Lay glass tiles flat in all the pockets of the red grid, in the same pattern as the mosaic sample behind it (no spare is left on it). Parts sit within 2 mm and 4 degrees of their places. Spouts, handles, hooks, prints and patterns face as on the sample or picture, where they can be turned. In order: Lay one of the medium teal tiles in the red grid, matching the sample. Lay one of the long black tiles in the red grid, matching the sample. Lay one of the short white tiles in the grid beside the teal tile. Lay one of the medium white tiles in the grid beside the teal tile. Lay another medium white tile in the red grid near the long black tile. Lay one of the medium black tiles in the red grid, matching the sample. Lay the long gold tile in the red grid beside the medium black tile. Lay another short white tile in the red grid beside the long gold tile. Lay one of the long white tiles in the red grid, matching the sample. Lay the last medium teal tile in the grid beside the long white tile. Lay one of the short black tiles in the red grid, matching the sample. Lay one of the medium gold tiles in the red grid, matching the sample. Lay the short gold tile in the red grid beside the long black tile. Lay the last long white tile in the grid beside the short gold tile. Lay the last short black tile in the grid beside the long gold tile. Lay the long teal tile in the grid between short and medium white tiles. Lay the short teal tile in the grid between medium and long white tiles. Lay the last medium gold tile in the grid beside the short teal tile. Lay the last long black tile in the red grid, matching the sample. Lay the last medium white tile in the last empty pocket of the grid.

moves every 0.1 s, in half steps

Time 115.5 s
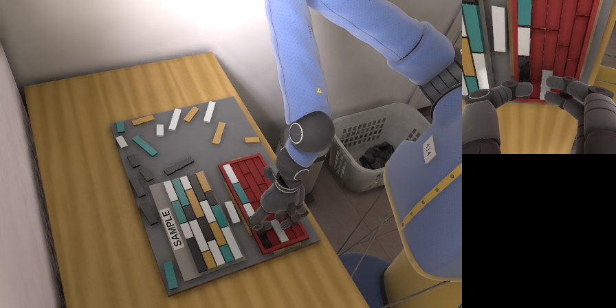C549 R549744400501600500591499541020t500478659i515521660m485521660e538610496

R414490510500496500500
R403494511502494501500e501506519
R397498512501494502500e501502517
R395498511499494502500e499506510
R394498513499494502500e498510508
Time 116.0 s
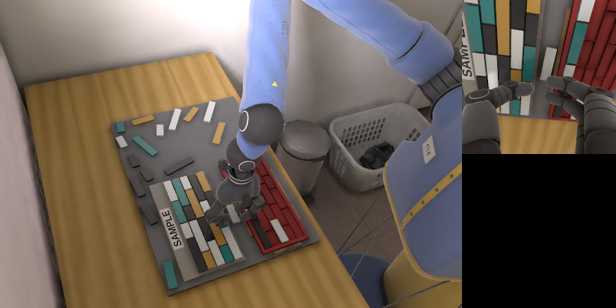C549 R521743404501600500589499546020t500478659i515521660m485521660e538611501

R394498513499494502500e496510501
R396498513501494502500
R395496511501494502500
R397500512501494502500
R397502512e490514478
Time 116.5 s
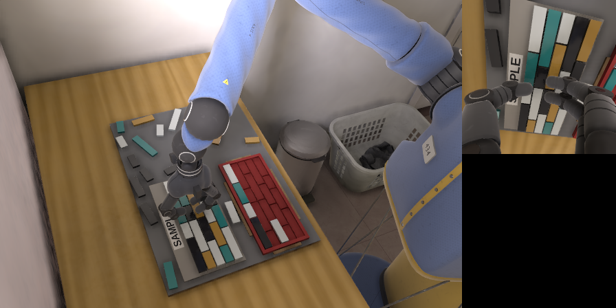C549 R492743408502600501586498551020t500478659i515521660m485521660e536614498

R397506512499496504500e489514474
R403508511499494504500
R418512509501494502500
R436514506501496502500
R456512502
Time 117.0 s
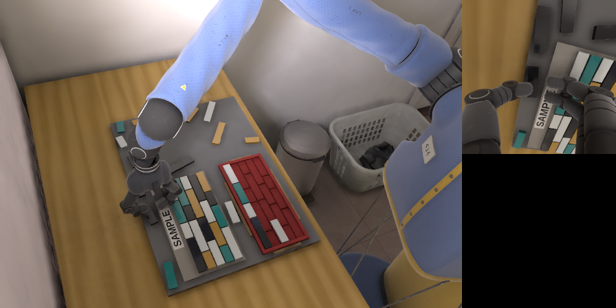C549 R469747411501600501584499554020t500478659i515521660m485521660e533618491

R475508501
R491504502
R500500500499498502500
hold
hold
hold
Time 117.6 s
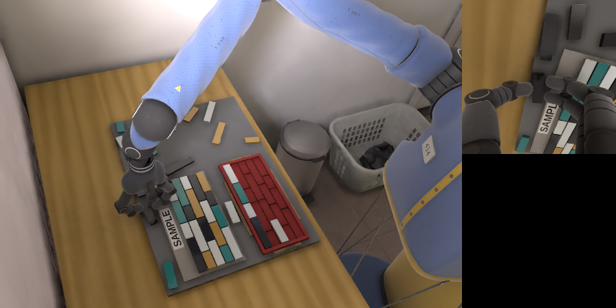C549 R466748412500600500583500555020t500478659i515521660m485521660e532620490

hold
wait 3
R502506499
R502512499500502500500
R502514499
R501510498t500505500i500495500m500495500
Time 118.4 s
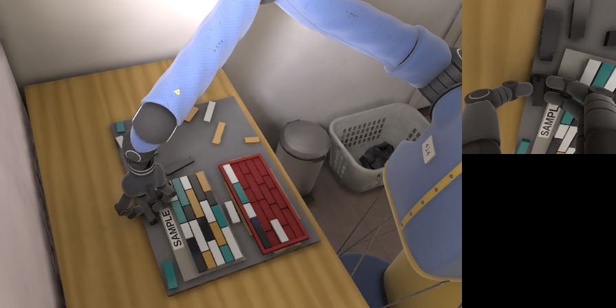C549 R466751411500600500584500554020t500478659i515521660m485521660e532622490

R502506499t500506500
Ri500495500m500495500
R502498499t500499500i500499500m500499500
Rt500501498i500498499m500498499
Rt500503497i500497498m500497498
Rt500503498i500498499m500498499
R502496499i500498499m500498499
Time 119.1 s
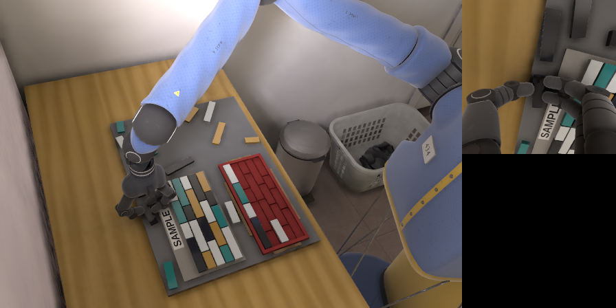C549 R466752412500600500584500554014t500480659i515517660m485517660e532622490

R502488499t500504498
R505480497t500505498i500497499m500497499
R517470499
R535466502500502500500
R561468505500504500500e514474529
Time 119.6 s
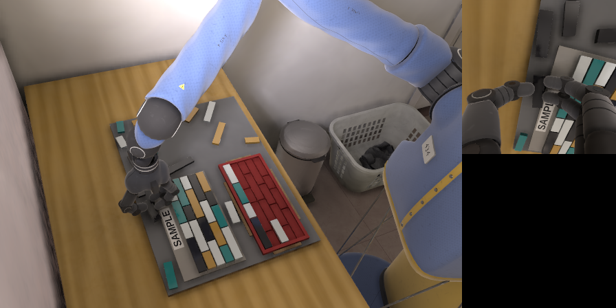C549 R469747412500600500584500554014t500481659i515517661m485517661e533619493

R584472506500504500500
R600478506500506500500
R608488509501506498500
R612492510501506498500e515490540
R612498508501506498500e514492537
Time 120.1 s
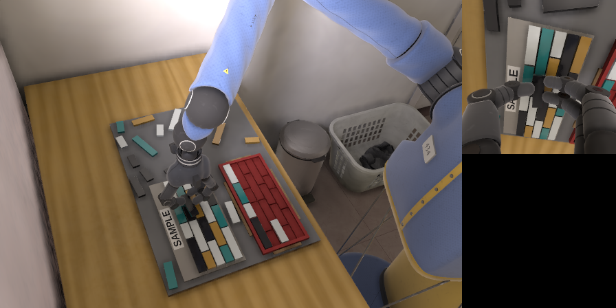C549 R496742414499600500587501549014t500481659i515517661m485517661e539612506

R615498506501506498500e513496535
R614498508501508498500e511498534
R614500510501508498500e510500530
R612504510501506498500e508502523
R608510509501506496500e503506518
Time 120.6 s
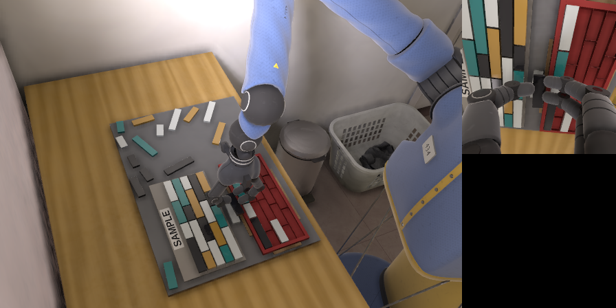C549 R527743417499600500590501544014t500481659i515517661m485517661e543610514

R600512506501506496500e499508512
R582514505501504498500e496510507
R562516503501502498500e495512503
R541512502501502498500
R523506500
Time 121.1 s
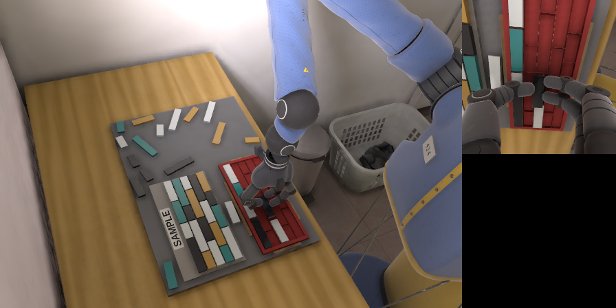C549 R547747419499600500591500540014t500481659i515517661m485517661e542611515

hold
hold
R503498497
hold
hold
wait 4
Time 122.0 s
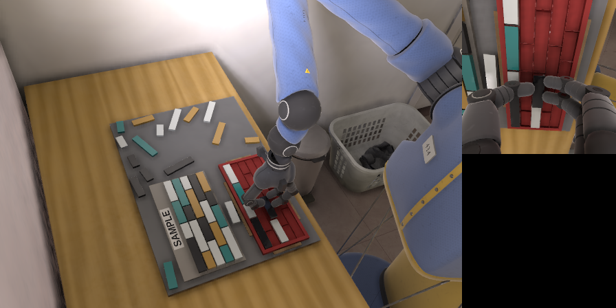C549 R548747419500600500592500540014t500481659i515517661m485517661e542612515

R501502498
R501506498500502500500
R501508498
R501508498
R502506499
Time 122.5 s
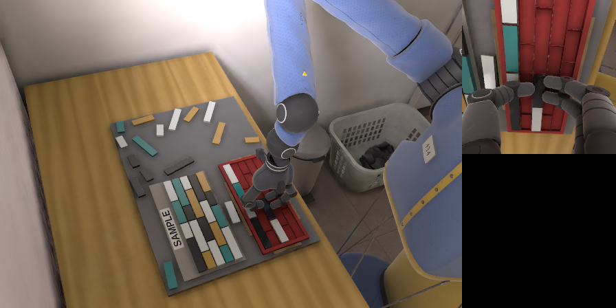C549 R547749419500600500592500539014t500481659i515517661m485517661e541613514

R502504499
hold
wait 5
Rt500502499i500498499m500498499
Rt500501500i500499500m500499500
Rt500498500i500502500m500502500
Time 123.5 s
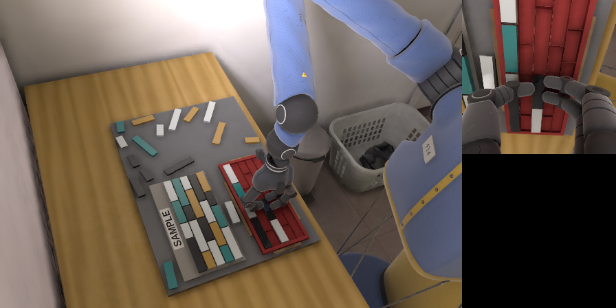C549 R547750419500600500592500539014t500481659i515517661m485517661e541614514

hold
Rm500503500
Rm500501500
R502494499t500497500i500504500m500504500
R502486499
R499476504500502500500
